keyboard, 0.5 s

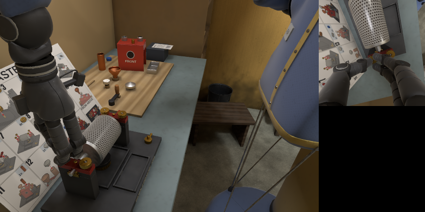R -201 343 344, -1 100 1, 79 1 -62, 0, tips 0 -9 173, 15 11 176, -15 12 177. Camera 1293, 1 55 84, 100 -3 0

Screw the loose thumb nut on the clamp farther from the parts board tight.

> d2 w1 e52 thumb 0 1 -1 middle 0 -1 0
